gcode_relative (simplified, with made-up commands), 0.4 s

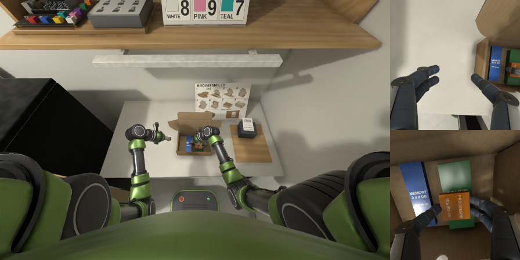R 483 -26 41, 7 0 -100, -4 -100 0, 49, tips 0 -33 145, 12 33 147, -12 33 147. L 468 214 161, 31 0 -95, -2 -100 0, 59, tips 0 39 145, 12 -37 146, -12 -37 146. Base. Head 0 60. Camera 99 0 924, 50 0 -87, 0 -100 0

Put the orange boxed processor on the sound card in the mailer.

T1 G91 G1 X-0.4 Y0.2 Z3.7 A0.0 B0.0 C0.0 S54.0
T1 M100 (thumb) 0.0 -15.8 3.6
T1 M100 (index) 0.0 16.3 2.4
T1 M100 (middle) 0.0 14.9 2.1
